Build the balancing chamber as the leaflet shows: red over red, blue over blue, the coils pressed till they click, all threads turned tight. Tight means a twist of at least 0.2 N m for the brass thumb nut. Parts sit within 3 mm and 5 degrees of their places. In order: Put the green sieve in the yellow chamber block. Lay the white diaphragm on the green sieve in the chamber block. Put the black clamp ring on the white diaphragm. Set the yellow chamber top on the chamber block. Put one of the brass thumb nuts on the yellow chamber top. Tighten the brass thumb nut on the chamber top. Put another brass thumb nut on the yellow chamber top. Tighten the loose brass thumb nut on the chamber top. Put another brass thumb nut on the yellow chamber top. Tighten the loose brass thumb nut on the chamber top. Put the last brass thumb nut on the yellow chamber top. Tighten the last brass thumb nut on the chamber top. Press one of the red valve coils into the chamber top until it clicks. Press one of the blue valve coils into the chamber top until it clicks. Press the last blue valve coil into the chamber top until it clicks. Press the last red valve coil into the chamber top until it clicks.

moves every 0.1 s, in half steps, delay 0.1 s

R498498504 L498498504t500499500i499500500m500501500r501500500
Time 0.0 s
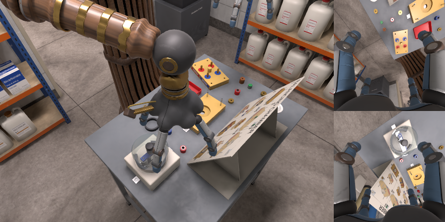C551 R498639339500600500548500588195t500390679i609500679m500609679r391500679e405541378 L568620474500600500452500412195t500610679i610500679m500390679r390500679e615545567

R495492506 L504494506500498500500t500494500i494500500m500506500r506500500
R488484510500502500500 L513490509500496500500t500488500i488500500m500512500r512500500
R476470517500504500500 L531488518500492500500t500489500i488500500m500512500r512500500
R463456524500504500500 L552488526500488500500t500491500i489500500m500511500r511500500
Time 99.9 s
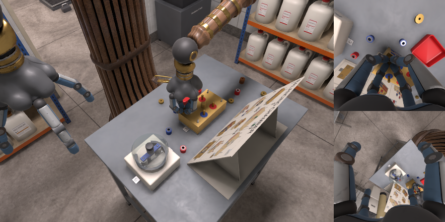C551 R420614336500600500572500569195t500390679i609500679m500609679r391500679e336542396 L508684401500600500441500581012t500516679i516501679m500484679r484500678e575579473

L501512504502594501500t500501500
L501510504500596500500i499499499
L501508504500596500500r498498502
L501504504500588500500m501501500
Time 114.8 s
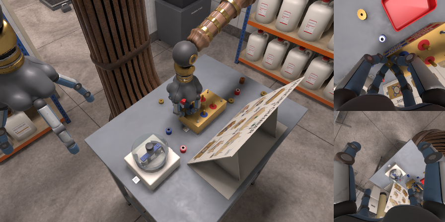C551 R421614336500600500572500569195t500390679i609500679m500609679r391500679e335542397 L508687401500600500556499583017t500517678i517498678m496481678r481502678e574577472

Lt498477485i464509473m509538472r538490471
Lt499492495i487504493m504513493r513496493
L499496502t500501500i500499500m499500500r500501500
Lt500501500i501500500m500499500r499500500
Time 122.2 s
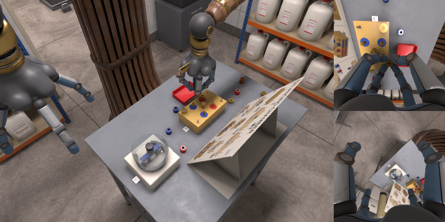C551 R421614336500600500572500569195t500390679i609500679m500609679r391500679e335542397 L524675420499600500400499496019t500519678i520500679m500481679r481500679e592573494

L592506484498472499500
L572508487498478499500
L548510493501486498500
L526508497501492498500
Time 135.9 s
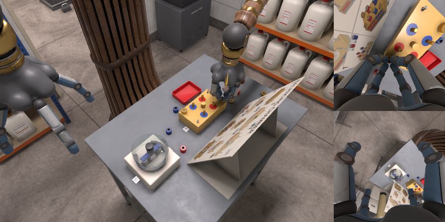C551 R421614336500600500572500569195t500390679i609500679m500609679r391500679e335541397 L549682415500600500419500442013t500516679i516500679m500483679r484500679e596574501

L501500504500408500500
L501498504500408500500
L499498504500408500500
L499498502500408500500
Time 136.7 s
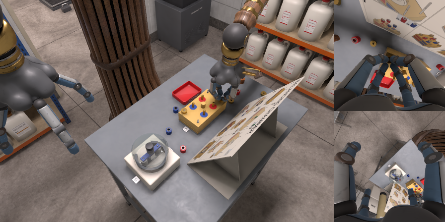C551 R421614336500600500572500569195t500390679i609500679m500609679r391500679e335541397 L549682415500600500546500411013t500516679i516500679m500483679r484500679e597576501

L499498502500408500500
L499498504500408500500
L499498502498408499500e500514500
L501502502498408499500
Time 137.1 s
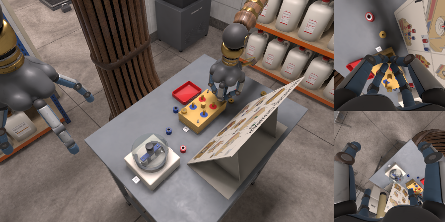C551 R421614336500600500572500569195t500390679i609500679m500609679r391500679e335541397 L549682415500600500593500464013t500516679i516500679m500483679r484500679e597577501

L501508504500408500500
L501510502500416500500
L499508502500448500500
hold
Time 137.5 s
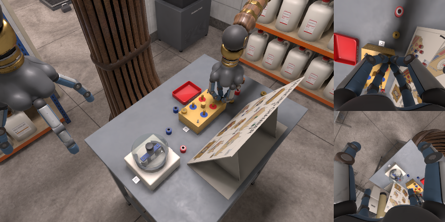C551 R421614336500600500572500569195t500390679i609500679m500609679r391500679e336542397 L549683415500600500596500527013t500516679i516500679m501483679r484500679e597580502

hold
Lm499500500
L499502504500508500500i500499499
L499506504500540500500
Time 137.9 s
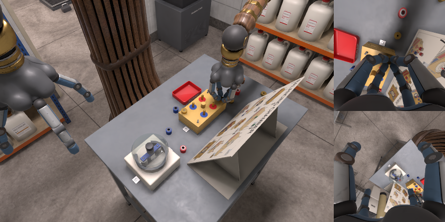C551 R421614336500600500572500569195t500390679i609500679m500609679r391500679e336542397 L549683415500600500595500530013t500516679i516500679m501484679r484500679e597581502

L499510504500576500500m499500500
L499512504500592500500m499500500
L501512504500594500500r499498500
L501510504500594500500t500501500
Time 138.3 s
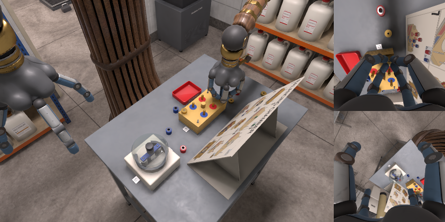C551 R420614336500600500572500569195t500390679i609500679m500609679r391500679e336542397 L549683415500600500597500475012t500516679i517499678m500484678r485502678e597580502

L501510504500596500500i500501500r499497501
L501510504500596500500r499496501
L499510504500594500500
L499510504501594498500i500502501m501499501
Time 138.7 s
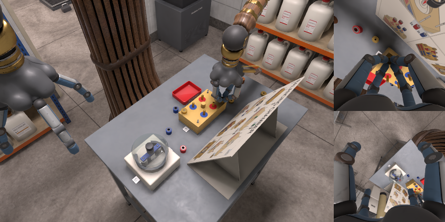C551 R420614336500600500572500569195t500390679i609500679m500609679r391500679e336542397 L549684415500600500557500418013t500516679i517499678m499484678r484502678e597578501

L501510504501596498500r498496501
L501510504500596500500r498496501
L501510504500594500500
L499510504500594500500i500502501r499496502
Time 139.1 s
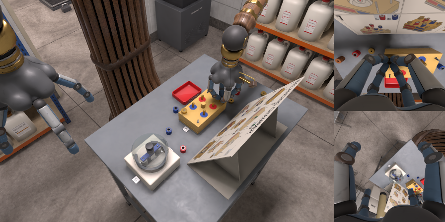C551 R420614336500600500572500569195t500390679i609500679m500609679r391500679e336542397 L549684415500600500498500400013t500517679i516499679m500484679r484500678e596576501

L499510502500596500500
L499510502499596502500
L499510504499594502500m502498501r500499500
L499510504500594500500t500499500r500501499
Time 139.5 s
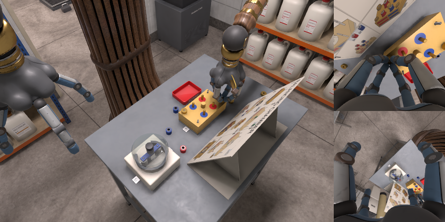C551 R421614336500600500572500569195t500390679i609500679m500609679r391500679e336542397 L549684415500600500426500432013t500517679i515500679m499484679r483497680e596575500

L499510504500594500500i501502501
L499510504500596500500i502502501m503498501
L498510506500596500500r501502499
L498510506502594501500m502499501
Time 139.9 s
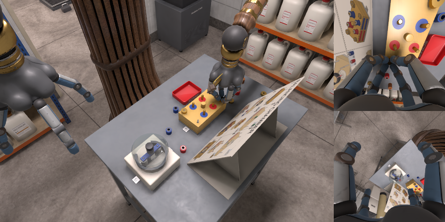C551 R421614336500600500572500569195t500390679i609500679m500609679r391500679e336542397 L549684415501600500400500497013t500516679i515499678m501483679r482498679e596574500

L498510506502594501500t500500501i503503502r502502500
L498510506502594501500r502502500
L500510506502596501500i503504502m500501500
L501510504500596500500i503504502m499501500r502502499
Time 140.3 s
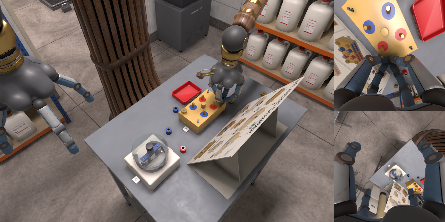C551 R420614336500600500572500569195t500390679i609500679m500609679r391500679e336542397 L549684415500600500417500556014t500516679i515499678m502482680r483499679e596573499

L501510504500594500500r502502499
L500510506502594501500i504504502
L501508504502594501500t500500499m498501499r503502499
L501504504500594500500
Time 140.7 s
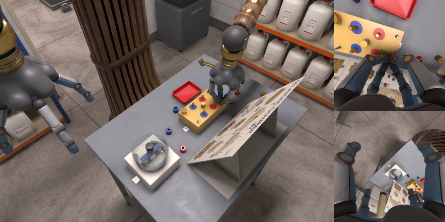C551 R420614336500600500572500569195t500390679i609500679m500609679r391500679e336542397 L549684415500600500483500599013t500516679i517502680m501483680r483499679e595573499

L501500504500588500500i501500501
L499500504500556500500i500499500r502501499
Li498499499m500502499
hold
